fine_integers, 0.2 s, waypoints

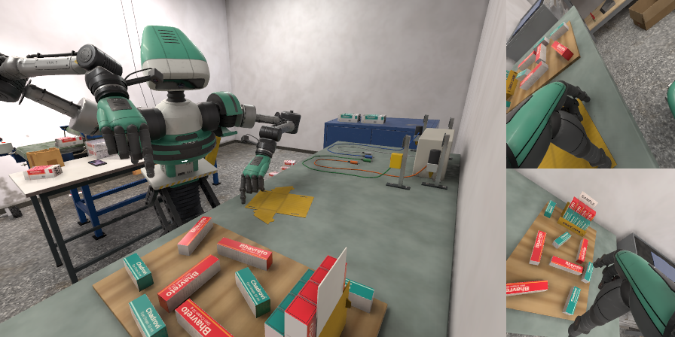R 489 -256 230, 0 0 -100, 100 0 0, 72, tips 15 -12 123, 15 105 124, 6 44 74, -10 40 66, -22 39 60. L 387 93 12, 1 -1 -100, -30 95 -1, 68, tips 12 13 123, 16 -97 126, 6 -43 74, -10 -40 66, -21 -39 60. Base. Camera 997 -360 376, -75 57 -33, 62 79 -5
48898,-25602,23025,22216,22199,22,7182,1512,-1230,12299,1513,10540,12368,594,4364,7450,-955,3978,6649,-2163,3924,5987,38689,9272,1202,-4718,30996,-220,6800,1240,1275,12260,1621,-9743,12577,616,-4307,7406,-969,-4033,6585,-2093,-3851,6027,0,0,0

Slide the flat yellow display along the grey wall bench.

49060,-25609,22933,22223,22206,5,7205,1492,-1200,12307,1499,10566,12417,596,4362,7439,-954,3979,6635,-2149,3926,5980,38797,9373,777,-4696,31019,-119,5254,943,1025,12328,1644,-9324,12711,618,-4307,7397,-1035,-4031,6565,-2061,-3854,6013,24,-19,-2
